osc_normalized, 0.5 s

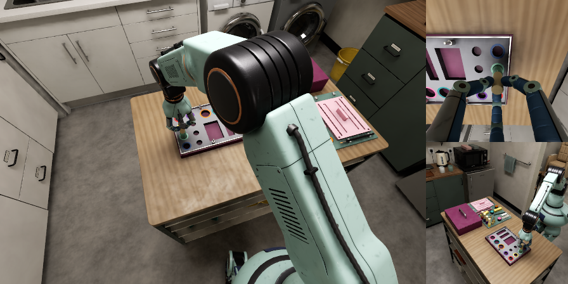R 459 389 98, 1 -1 -100, 8 100 -1, 15, tips 0 -15 146, 14 9 146, -14 8 146. Base. Head 7 59. Camera 37 218 701, 52 6 -85, 12 -99 0

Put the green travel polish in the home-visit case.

[0.000, 0.001, -0.083, 0.000, 0.000, 0.000, 0.99, 0.000, -0.012, 0.006, 0.012, 0.006, 0.009, -0.012, 0.009, 0.009, 0.000, 0.000, 0.000, 0.000, 0.000]
